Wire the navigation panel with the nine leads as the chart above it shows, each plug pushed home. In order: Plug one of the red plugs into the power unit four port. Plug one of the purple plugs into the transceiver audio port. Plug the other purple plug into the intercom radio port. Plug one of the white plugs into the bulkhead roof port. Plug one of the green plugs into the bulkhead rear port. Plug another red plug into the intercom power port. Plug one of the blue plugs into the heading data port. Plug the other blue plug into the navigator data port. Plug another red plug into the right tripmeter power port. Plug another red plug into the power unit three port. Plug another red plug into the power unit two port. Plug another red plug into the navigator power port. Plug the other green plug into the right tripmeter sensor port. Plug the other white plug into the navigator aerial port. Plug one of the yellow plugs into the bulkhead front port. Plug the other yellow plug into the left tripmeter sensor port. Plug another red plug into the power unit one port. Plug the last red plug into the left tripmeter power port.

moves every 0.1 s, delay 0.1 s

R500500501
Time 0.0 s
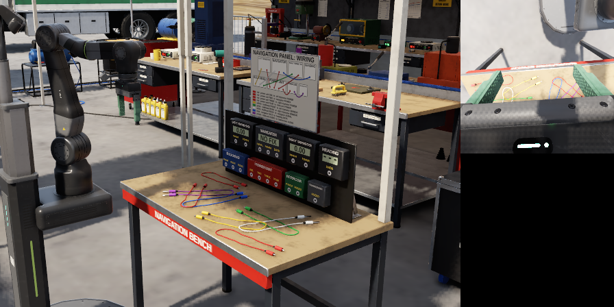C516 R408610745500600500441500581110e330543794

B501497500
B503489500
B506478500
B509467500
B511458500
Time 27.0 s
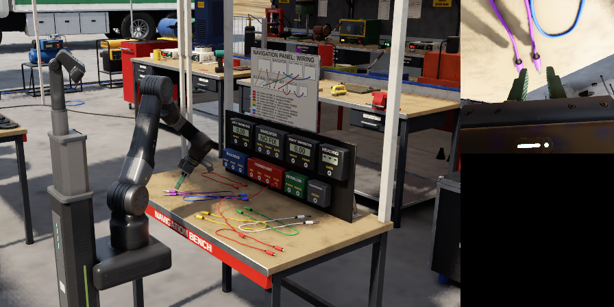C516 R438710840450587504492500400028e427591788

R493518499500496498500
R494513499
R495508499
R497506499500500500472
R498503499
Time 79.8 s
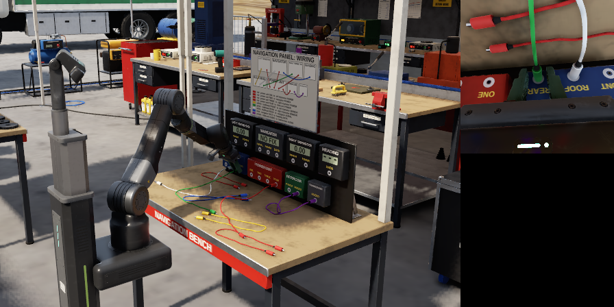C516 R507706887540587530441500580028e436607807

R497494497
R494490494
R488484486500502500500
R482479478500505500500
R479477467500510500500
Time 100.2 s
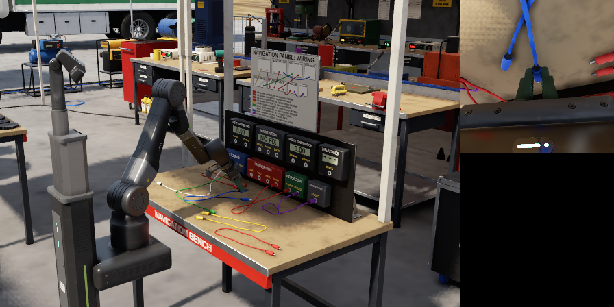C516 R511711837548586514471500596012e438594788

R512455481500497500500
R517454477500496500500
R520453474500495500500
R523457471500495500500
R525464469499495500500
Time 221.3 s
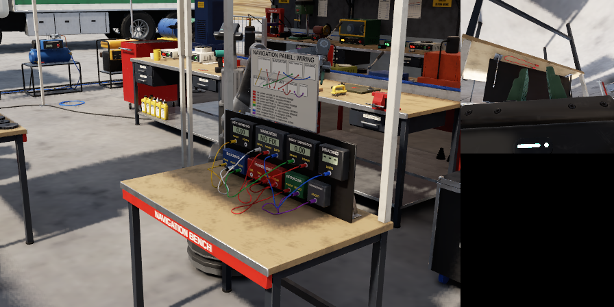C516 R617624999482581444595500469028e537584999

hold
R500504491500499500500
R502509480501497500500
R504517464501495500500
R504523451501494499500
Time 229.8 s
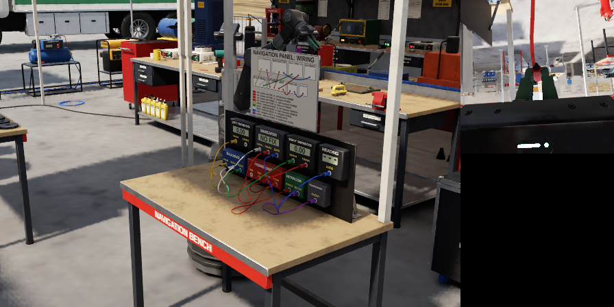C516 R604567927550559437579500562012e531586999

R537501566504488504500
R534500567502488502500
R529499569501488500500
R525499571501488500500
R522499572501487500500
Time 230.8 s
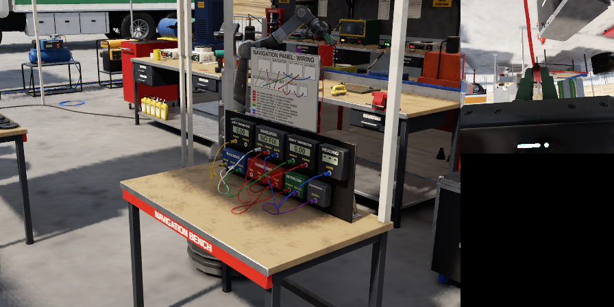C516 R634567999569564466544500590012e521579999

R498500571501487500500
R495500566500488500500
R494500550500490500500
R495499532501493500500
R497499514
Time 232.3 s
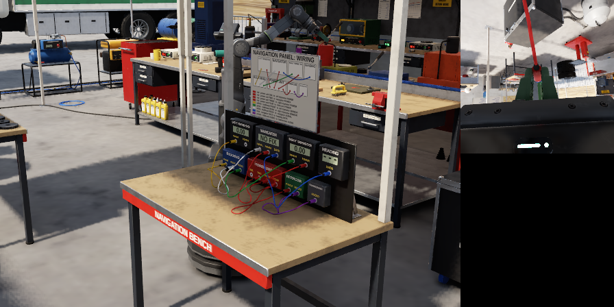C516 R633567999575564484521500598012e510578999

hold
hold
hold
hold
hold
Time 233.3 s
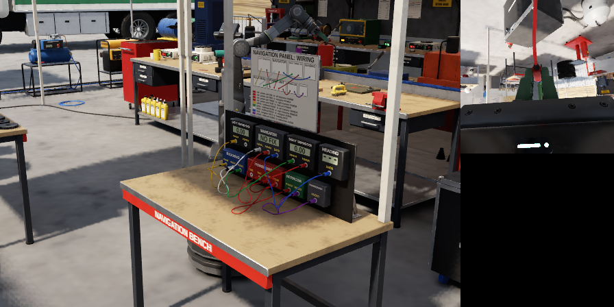C516 R633567999575564484521500598012e510578999

B500487523
B501479536
B502473547
B502468557
B502463565
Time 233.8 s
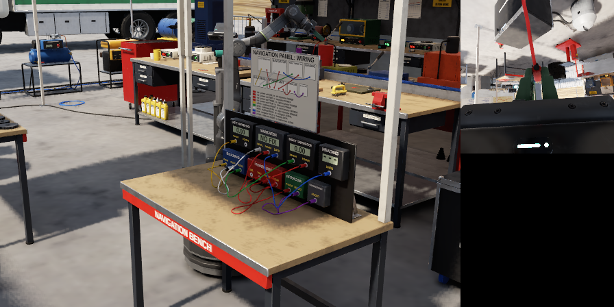C516 R627567999576564492511500599012e503577999

B503460571
B503458575
B503457577
B503457577
B504458574
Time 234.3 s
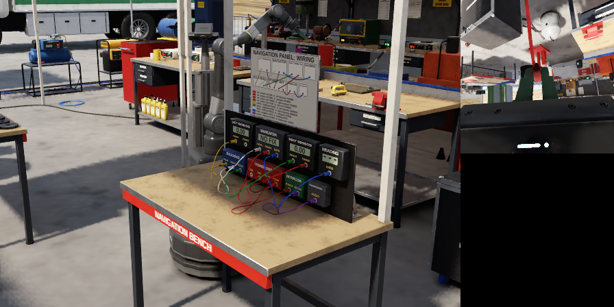C516 R605567999576564512484500599012e485578999

B503461569
B502465561
B502470552
B501476542
B501483531
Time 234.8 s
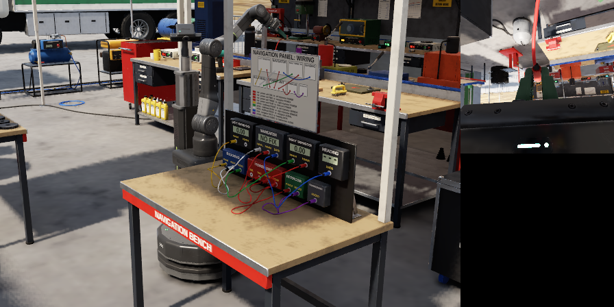C516 R577567999571564530461500592012e469578999

B500491518
B500496506
B500495500
B500489499
B500481500
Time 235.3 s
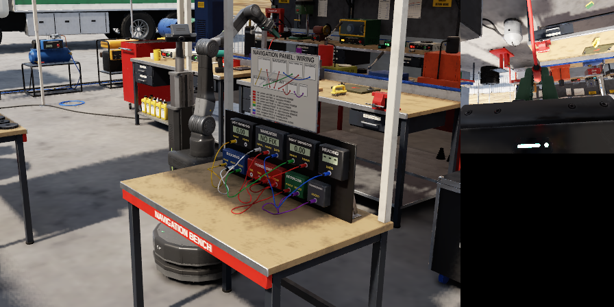C516 R570568999568564534455500590012e465578999

B500474500
B500468500
B500462500
B500456500
B500451500
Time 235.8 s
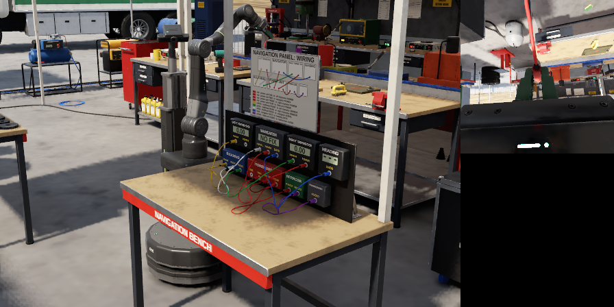C516 R558568999568564534455500589012e453577999

B500446500
B500441500
B500437500
B500434500
B500432500
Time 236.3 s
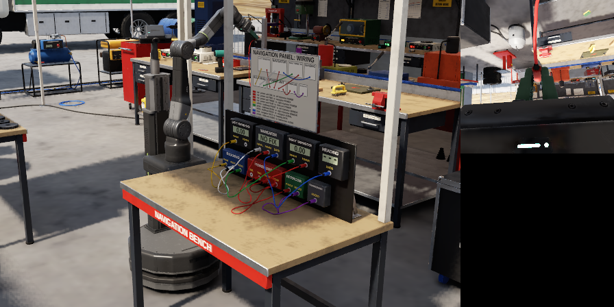C516 R534567999568564534455500590012e429577999

B500429500
B500427500
B500427500
B500427500
B500427500
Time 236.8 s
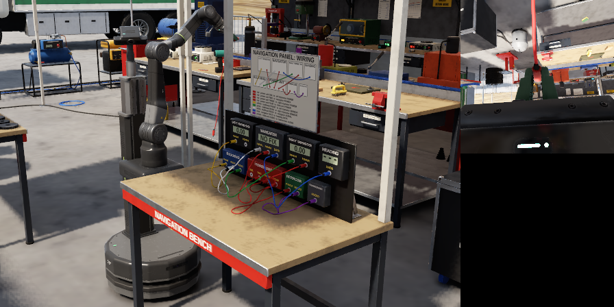C516 R503567999569564534455500590012e398578999

B500428500
B500430500
B500433500
B500436500
B500440500
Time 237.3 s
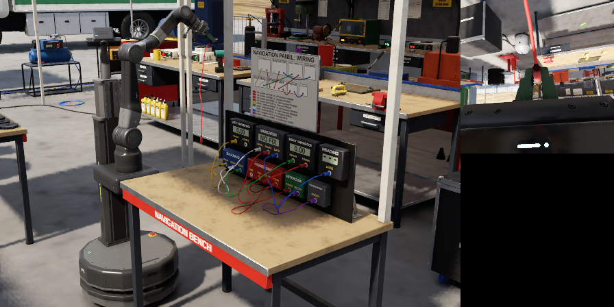C516 R472567999569564534455500590012e367578977

B500444500
B500449500
B500454500
B500459500
B500465500
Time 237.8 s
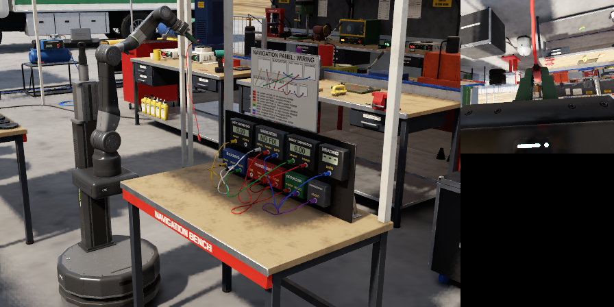C516 R448567999569564535455500590012e344578959

B500472500
B500479500
B500485500
B500492500
B500497502
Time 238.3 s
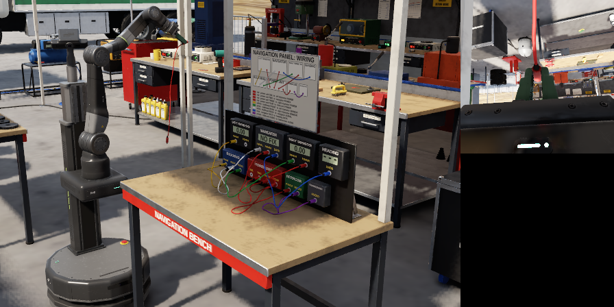C516 R437567999569564534455500590012e332578951

B500497506
B500492513
B500487520
B500484527
B501480534
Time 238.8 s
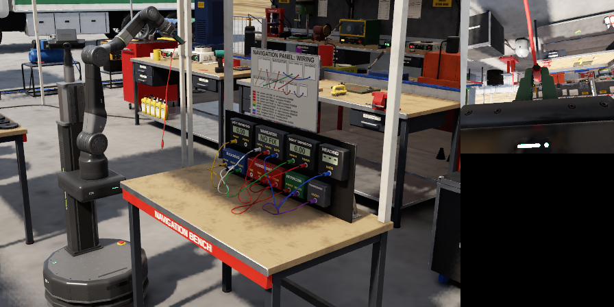C516 R432568999567564537452500588012e329578949

B501476541
B501472546
B501469552
B502466558
B503463563
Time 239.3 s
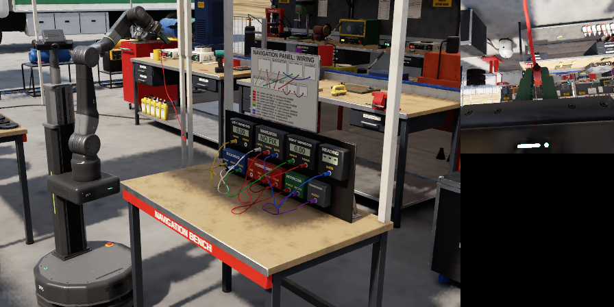C516 R410567999561564547439500579012e320577943

B503460567
B503457571
B503455575
B503454578
B503452581
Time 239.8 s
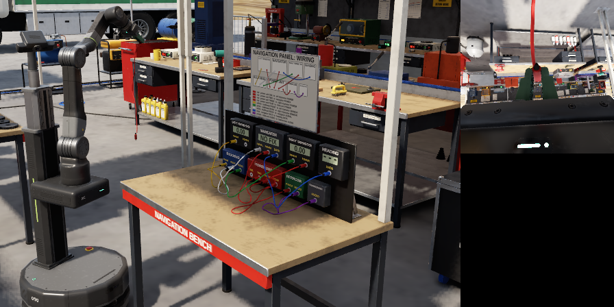C516 R373567999547564561421500561012e307578929

B504451583
B504450584
B504450585
B504449585
B504450585
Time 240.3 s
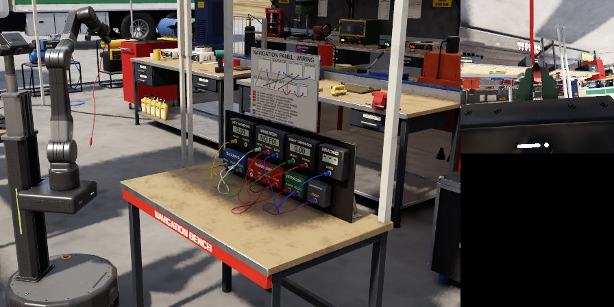C516 R327567999526564572406500534012e296578909

B504450584
B504451582
B503452580
B503454578
B503456575
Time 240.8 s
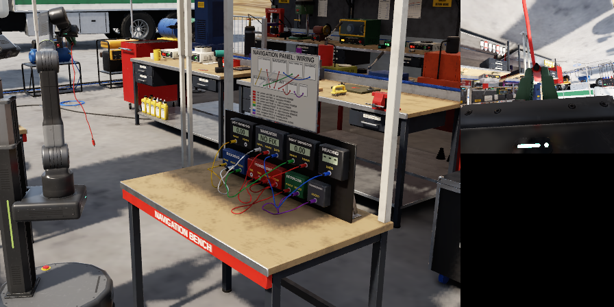C516 R285567999502564577400500503012e292578886

B503458571
B503461566
B502463562
B502466557
B501470551
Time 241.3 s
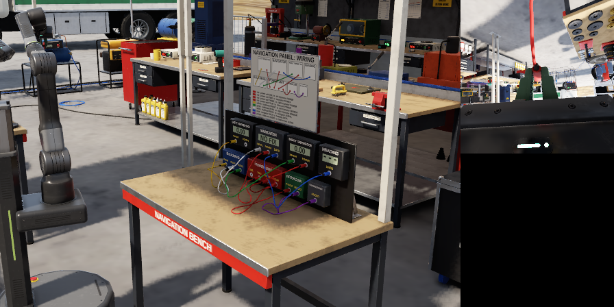C516 R255567984482564575403500477012e294578868

B501473545
R501500500 B501477539
B501481533
B500485526
B500488519
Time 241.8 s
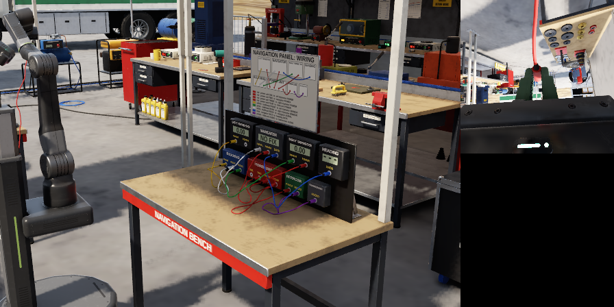C516 R241567965470564571408500462012e298578856

B500492512
hold
B500495501
B501487500
B503475500
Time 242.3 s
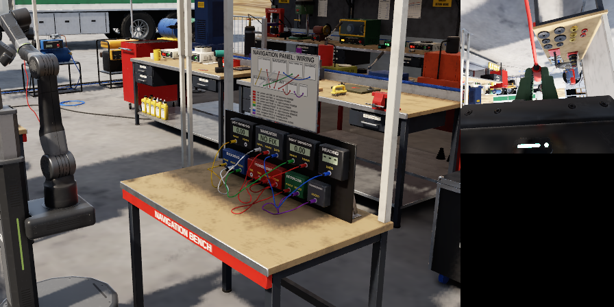C516 R238568960468564569409500458012e300578853

B504464500
B504455500
B504448500
B505442501
B506437501
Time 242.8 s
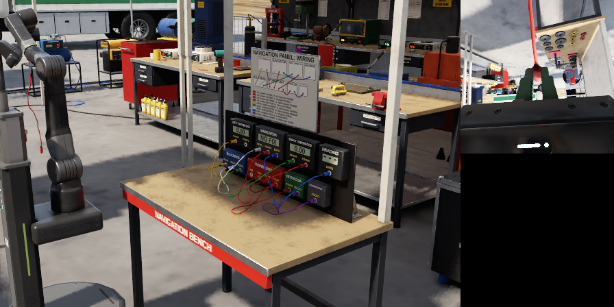C516 R251567944467564569409500458012e313577837

B507434500
B507433500
B506433501
B506436501
B505441500
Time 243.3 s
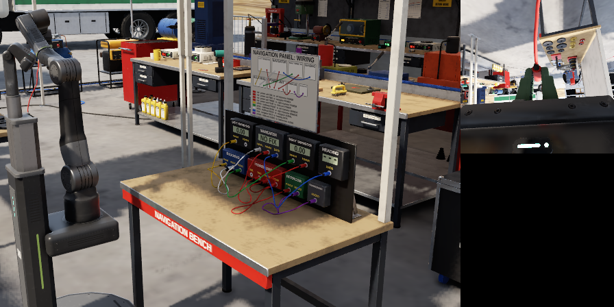C516 R274567917467564569409499458012e336577811

B505447500
B504455500
B503464500
B502474500
B502484500
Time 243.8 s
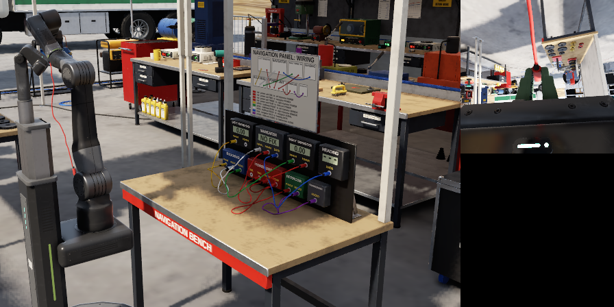C516 R292567896467564569409499458012e353578790

hold
hold
hold
hold
hold
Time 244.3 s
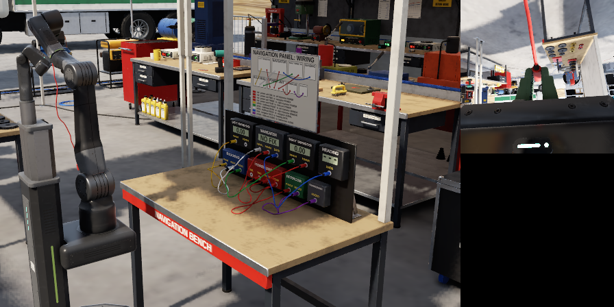C516 R294568894467564569409500458012e356578787

hold
hold
hold
hold
hold
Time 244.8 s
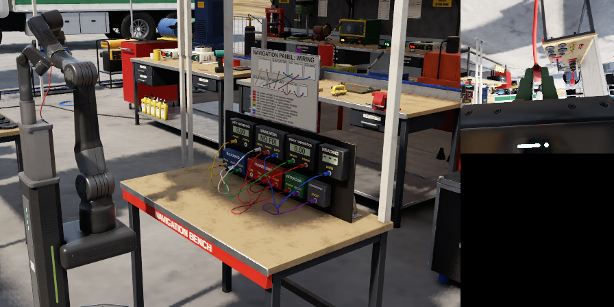C516 R294567894467564569409500458012e356578787

hold
hold
hold
R512500499500503500500
R525500499500507500500
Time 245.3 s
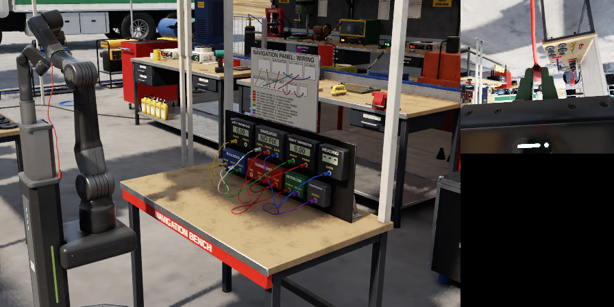C516 R294567894467564569409500458012e356578787

R539500498500511500500
R548500497499514500500
R553500498499515500500
R554501498500516499500
R557501497500517499500
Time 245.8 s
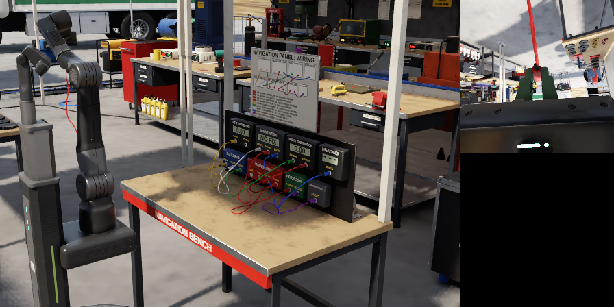C516 R314568893482565574403499477012e363577780

R562501496499518500500
R573502496499521500500
R585502495499525499500
R595502494499529499500
R600502493499530500500
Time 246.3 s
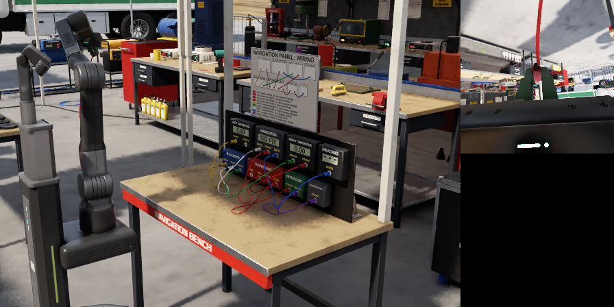C516 R350569891509566575401499513012e368577772

R594502493499528500500
R582501493499525499500
R568501495500521499500
R557502495500518499500
R552505495499516499500
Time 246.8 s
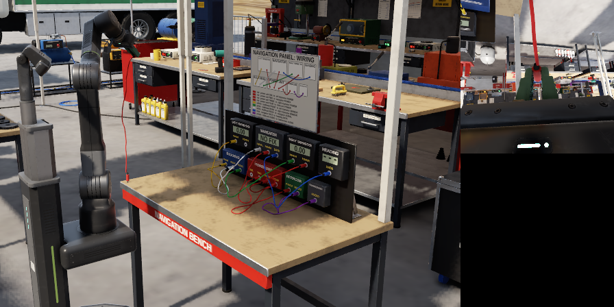C516 R396570888542567562418499557012e365577773

R551509496499516500500
R548514497500515500500
R542517496500513499500
R531516496500509499500
R520513498500506500500
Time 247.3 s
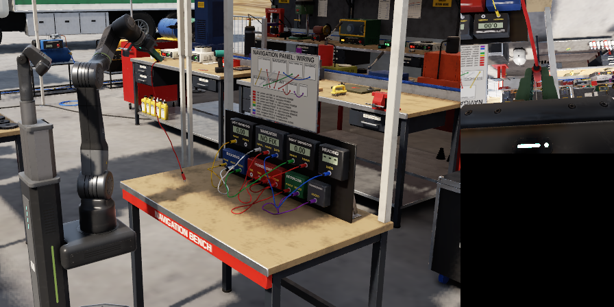C516 R422576885557567547436500577012e364577779

R510508497
R505503496
R503501493
R504502491
R506502490
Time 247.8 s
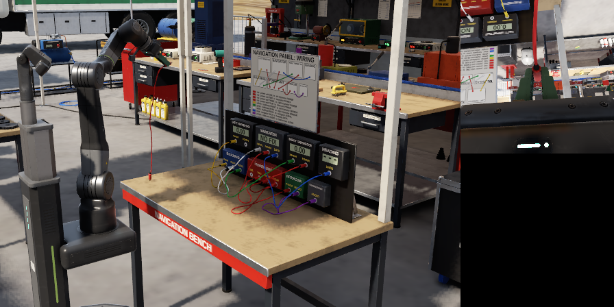C516 R428580884560567544440500580012e364577779

R506503489
R507507486
R509513482499501501500
R513524475
R517534469498500502500
